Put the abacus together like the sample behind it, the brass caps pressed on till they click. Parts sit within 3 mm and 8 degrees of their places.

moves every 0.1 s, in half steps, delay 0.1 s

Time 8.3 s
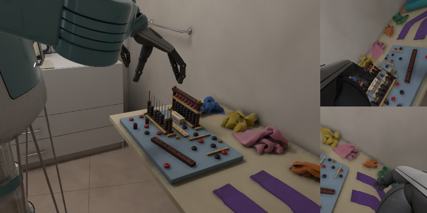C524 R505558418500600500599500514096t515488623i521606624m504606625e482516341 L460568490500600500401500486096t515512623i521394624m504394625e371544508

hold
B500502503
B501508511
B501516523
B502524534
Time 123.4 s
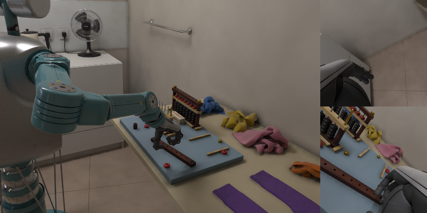C524 R516634439500600501588500548021t516521606i517572608m506543574e453562373 L343646578492599489440486421096t515512623i521394624m504394625e270610530

R504548488
R501532494
R499516498
hold
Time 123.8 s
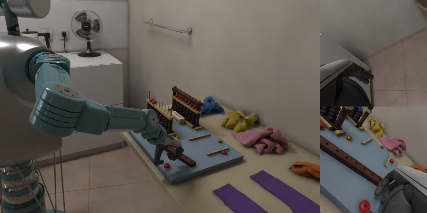C524 R517642437500600500588500548021t516521606i517572608m506543574e454563373 L343646578492599489440486421096t515512623i521394624m504394625e270610530

hold
hold
R500510503t501506500i501494500e500516500
R500520503t501511500i501490500e503516500
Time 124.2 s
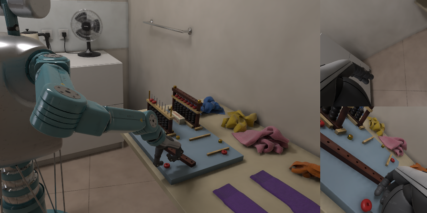C524 R517643437500600500588500548021t516521606i517572608m506543574e454564373 L343646578492599489440486421096t515512623i521394624m504394625e270610530

R498524501t500502499i500498499m500500499
R500520500t500498500i500499500m499500500
R501510502t500499500i500497500
R500504500
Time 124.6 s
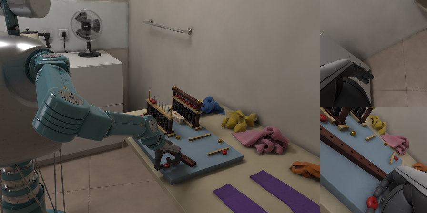C524 R517647437500600500588500548014t517525606i517567608m506543574e455567374 L343646578492599489440486421096t515512623i521394624m504394625e270610530

Rt501504500
Rt500505500m501500500
Rt500501499i500498499
R499498498t500502499i501496498m500500499
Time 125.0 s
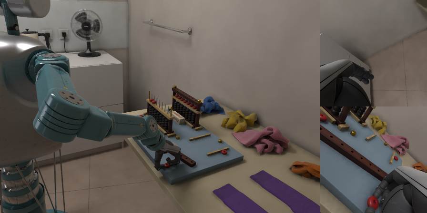C524 R517647437500600500588500548010t517529607i518564608m506543574e455567374 L343646578492599489440486421096t515512623i521394624m504394625e270610530

R500484500t500504498i501494497m500500497
R499462506
R497436517t500505498i501494498m500500497
R496418532m500500497e496484498
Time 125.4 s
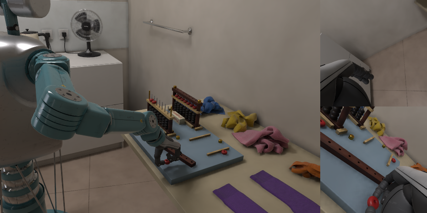C524 R516640438500600500588500548008t517529606i518563608m506543571e454563373 L343646578492599489440486421096t515512623i521394624m504394625e270610530

R494414553i501493498m500500497
R491420570m500500497
R490434586
R488446594m500500497
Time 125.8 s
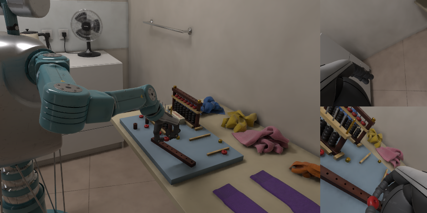C524 R515625450500600500588500548008t517530606i518563608m506543568e457562374 L343646578492599489440486421096t515512623i521394624m504394625e270610530

R487456600
R488464604
R487472607m500501498
R487476607
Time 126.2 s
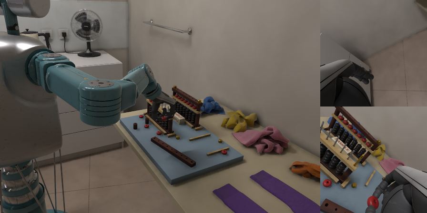C524 R512616471500600500588500548008t517530606i518563608m506543565e473563385 L343646578492599489440486421096t515512623i521394624m504394625e270610530

R487478607
R486480608m500501498
R486480608
R487482607e550492612
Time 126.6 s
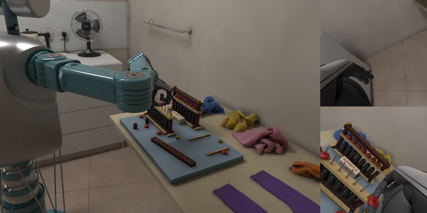C524 R509611494500600500588500548008t517530606i518563608m506545563e490563405 L343646578492599489440486421096t515512623i521394624m504394625e270610530

R487484607
R487490602
R488508587
R492522565
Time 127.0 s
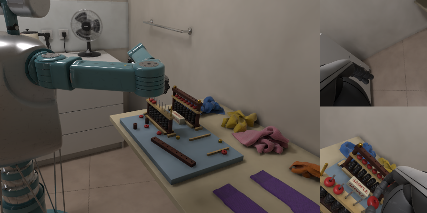C524 R506609516500600500588500548009t517530606i518563608m506545562e499562429 L343646578492599489440486421096t515512623i521394624m504394625e270610530

R497530537
R498528514
R498518501
hold
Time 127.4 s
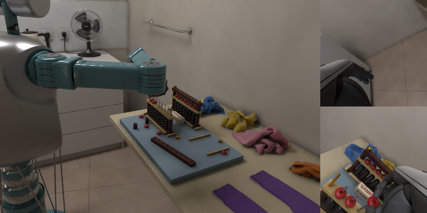C524 R505614523500600500588500548009t517530606i518563608m506545562e500564439 L343646578492599489440486421096t515512623i521394624m504394625e270610530

R500500500
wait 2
R500504500
R501510502
R501516502
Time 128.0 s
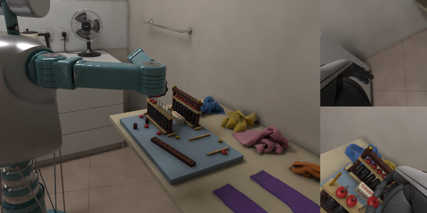C524 R505615523500600500588500548009t517530606i518563608m506545562e500565439 L343646578492599489440486421096t515512623i521394624m504394625e270610530

R500522500
R500532500
R500540500e500510503
R500534500e500508503
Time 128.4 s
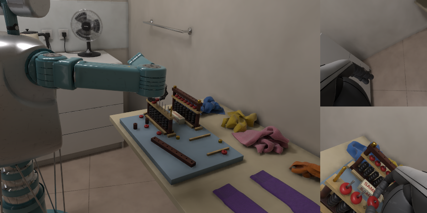C524 R505621523500600500588500548009t517530606i518563608m506545562e500566439 L343646578492599489440486421096t515512623i521394624m504394625e270610530

R500522500e500506500
R500510500e500502500
hold
hold
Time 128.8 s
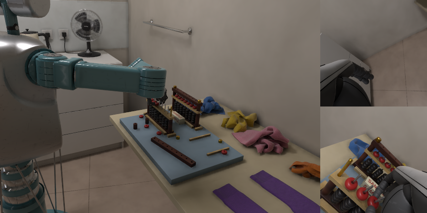C524 R505625523500600500588500548009t517530606i518563608m506545562e500568439 L343646578492599489440486421096t515512623i521394624m504394625e270610530

Rt500503499i501495497
R500498500t500501499i500498499
Rt500499500i500501500
R500496500t500498500i500501500
R500494500t500498500i500502500
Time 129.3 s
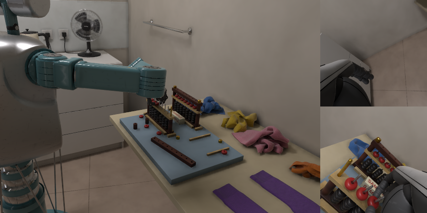C524 R505625523500600500588500548009t518530606i517564609m506545562e500567439 L343646578492599489440486421096t515512623i521394624m504394625e270610530

R502490499t500497500i500502500
R502478499t499494501i499506499m500499502
R507460495t499493500i499507499m500499506
R524444478t499496500m500500507
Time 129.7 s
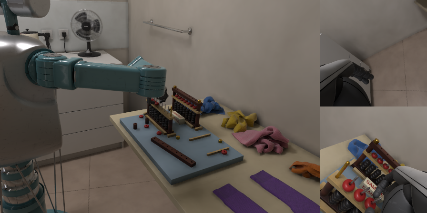C524 R505622523500600500588500548015t517526607i517567608m506545563e500567439 L343646578492599489440486421096t515512623i521394624m504394625e270610530

R546436458m500500506
R567452438m500500506
R578476427m500499505
R585496423
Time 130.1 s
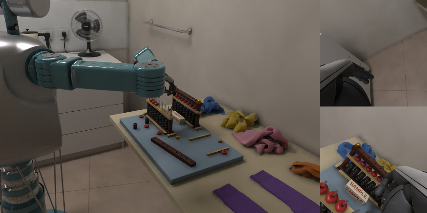C524 R514611515500600500588500548021t516522607i517572608m506544570e499563429 L343646578492599489440486421096t515512623i521394624m504394625e270610530

R585508423
R583516424
R583522424
R583524424
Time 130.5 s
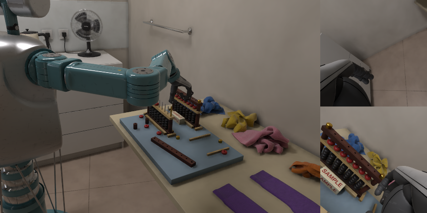C524 R532611499500600500587500548021t516522607i517572608m506543574e495564415 L343646578492599489440486421096t515512623i521394624m504394625e270610530

R583524424
R583526424
R582530425
R580538426
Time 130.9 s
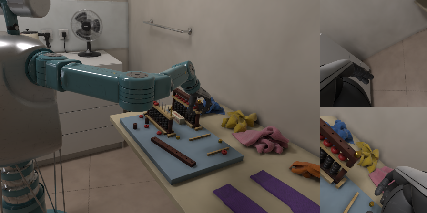C524 R550617483499600500587500548021t516522607i517573608m506543574e491564408 L343646578492599489440486421096t515512623i521394624m504394625e270610530

R578546430
R573558436
R563568443
R544572459e510512525
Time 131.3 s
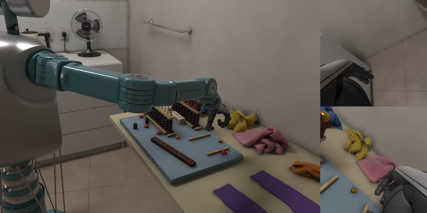C524 R567626468499600500588500548021t516522607i517573608m506543574e492566409 L343646578492599489440486421096t515512623i521394624m504394625e270610530

R528568473e511512526
R514552488
R505538497
R502520499
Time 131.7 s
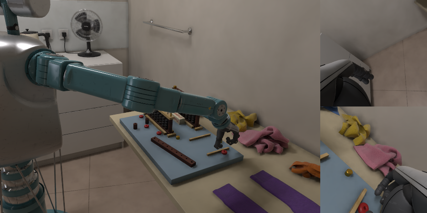C524 R573640462500600500587500548021t516522607i517573608m506543574e494569414 L343646578492599489440486421096t515512623i521394624m504394625e270610530

hold
hold
hold
R499512498t501506500i501494500
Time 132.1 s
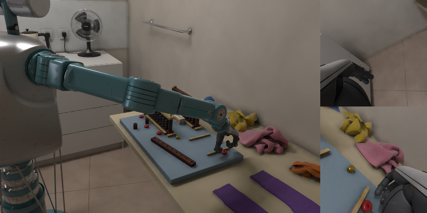C524 R574643461500600500588500548021t516522607i517573608m506543574e494570415 L343646578492599489440486421096t515512623i521394624m504394625e270610530

R499522498t501511500i501489500
R497524500t500502499i500498499
R499520498t500498500i500499500
Rt500499500i500496500
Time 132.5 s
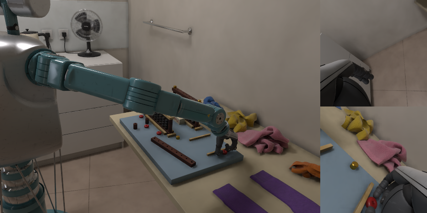C524 R573647461500600500588500548011t517528606i517566607m506543574e495571416 L343646578492599489440486421096t515512623i521394624m504394625e270610530

Ri500496500
Rt501504500i501495500
Rt500501500i500499500
Rt500502499i500497499
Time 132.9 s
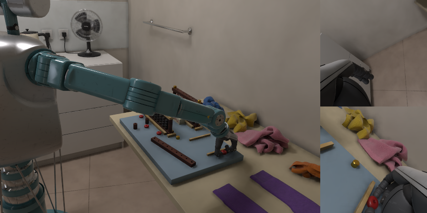C524 R573648461500600500588500548010t517528607i518564608m506543574e495572416 L343646578492599489440486421096t515512623i521394624m504394625e270610530

R500498500t500504498i501496498m500500497
R500484503t501505498i501495498
R498462504t501505498i501494498m500500497
R488436511t501505498m500500497
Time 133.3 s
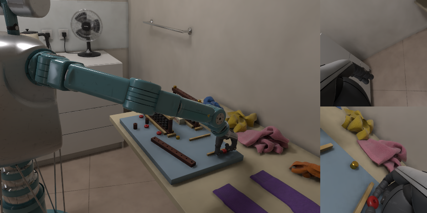C524 R573644462500600500588500548009t518529606i518563608m506543571e494570415 L343646578492599489440486421096t515512623i521394624m504394625e270610530

R477418519m500500497
R460414533m500500497
R446420545t500505498i501493497m500500497
R436432555m500500497
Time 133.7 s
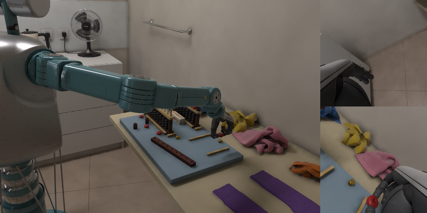C524 R565627468500600500588500548008t518530606i518563608m506543567e491566408 L343646578492599489440486421096t515512623i521394624m504394625e270610530

R431444561m500500497
R427456566m500500497
R424464569
R419472569
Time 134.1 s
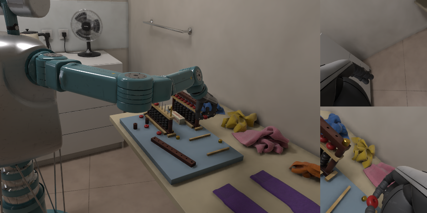C524 R552617480501600500588499548008t518530606i518563608m506544564e491564406 L343646578492599489440486421096t515512623i521394624m504394625e270610530

R418476571m500501499
R419480572
R420480571e519492538
R420480571
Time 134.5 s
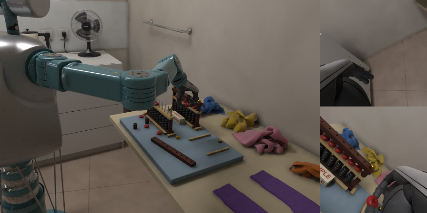C524 R535612495500600500588500548008t518530606i518563608m506544563e493564411 L343646578492599489440486421096t515512623i521394624m504394625e270610530

R420480571
R419486569
R422492567
R434508556
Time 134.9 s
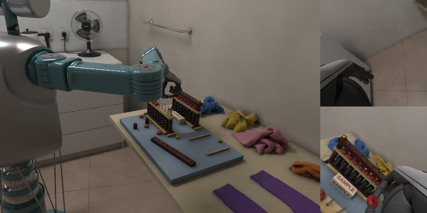C524 R517609509500600500588500548009t518530606i518563608m506544563e497563422 L343646578492599489440486421096t515512623i521394624m504394625e270610530

R450524543
R473530524
R490526510e502502513
R497518502
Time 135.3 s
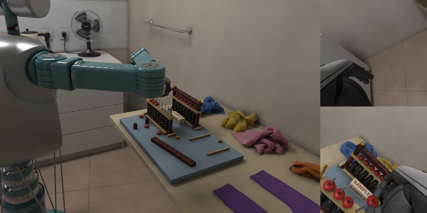C524 R509613517500600500588500548009t518530606i518563608m506544563e499564432 L343646578492599489440486421096t515512623i521394624m504394625e270610530

hold
hold
hold
R503504498
R505510497
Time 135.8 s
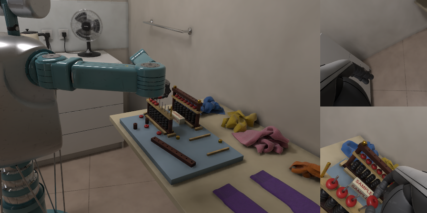C524 R508615517500600500588500548009t518530606i518563608m506544563e499564432 L343646578492599489440486421096t515512623i521394624m504394625e270610530

R502516496
R500522500
R500532500
R500540500
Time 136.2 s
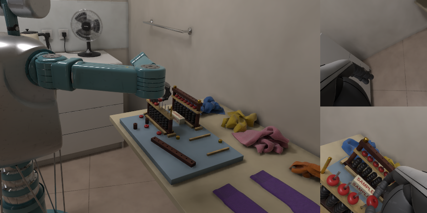C524 R509620517500600500588500548008t518530606i518563608m506544563e499566432 L343646578492599489440486421096t515512623i521394624m504394625e270610530

R500534500
R500524500
Rt499504498m500501500
hold
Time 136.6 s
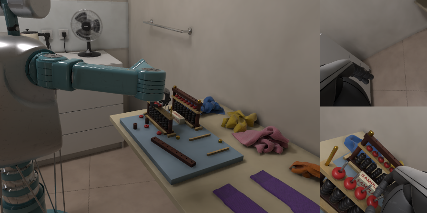C524 R509625517500600500588500548009t518530606i518563608m506545563e499567432 L343646578492599489440486421096t515512623i521394624m504394625e270610531

hold
Rt500502499i501496498
Rt501500500i500499500m500499500
R500498500t501499500i500501500
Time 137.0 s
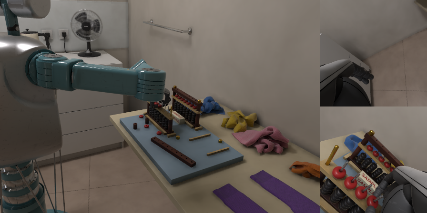C524 R509625517500600500588500548009t517530607i518563608m506545563e499567432 L343646578492599489440486421096t515512623i521394624m504394625e270610531

R500496500t500498500i500501500
R500494500t500497501i500502500
R500492500t499496501i500503500
R500478500t499492499i499508499m500499504
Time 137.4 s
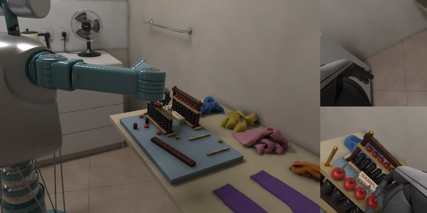C524 R509624517500600500588500548012t518527607i518565609m506544563e499567432 L343646578492599489440486421096t515512623i521394624m504394625e270610531

R499466498500502500500t499495499m500499507
R492460496500514500500i499504499m500498507
R485460493500526500500m500500506
R479472491500532500500m500501505e503484522
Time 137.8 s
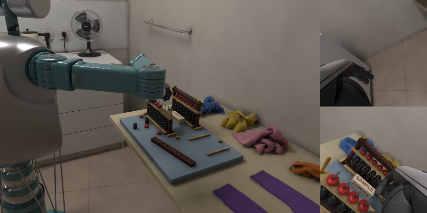C524 R508617516500600500591500542021t517521606i517572608m506543570e499566432 L343646578492599489440486421096t515512623i521394624m504394625e270610531

R476482487500536500500
R474490484498538501500
R475492486498540501500m500500501
R474494487500538500500
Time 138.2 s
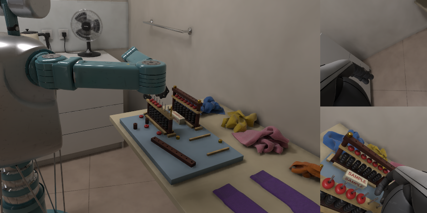C524 R503613513500600501599500517021t517521606i517572607m506544574e500563438 L343646578492599489440486421096t515512623i521394624m504394625e270610531

R474496487500538500500
R476502487498538501500e500496534
R476508487497538500500e498486538
R480514489499538498500e499478533
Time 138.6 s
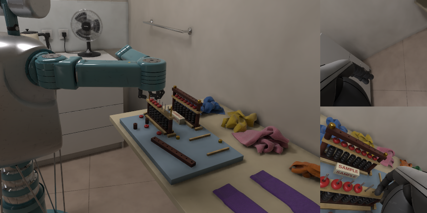C524 R497613510500600501599500489021t517521606i517572607m506544574e500563445 L343646578492599489440486421096t515512623i521394624m504394625e270610531

R484524492500538500500e497480534
R488532494500538500500e495488538
R493542497500536500500e495494535
R497568500500522500500e497508527
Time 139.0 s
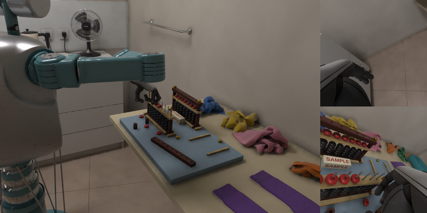C524 R494618509501600500592499462021t517521606i517572607m506544574e499560452 L343646578492599489440486421096t515512623i521394624m504394625e270610530

R500592500e498530518
R500594500e499536513
R500580500
R500554500
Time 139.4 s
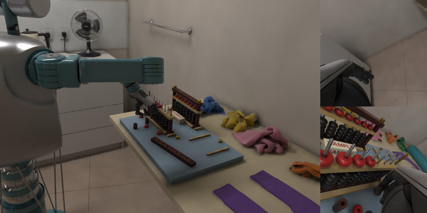C524 R494636509501600500590499456021t517521606i517572607m506544574e499564457 L343646578492599489440486421096t515512623i521394624m504394625e270610530

R500534500
R500516500
hold
hold
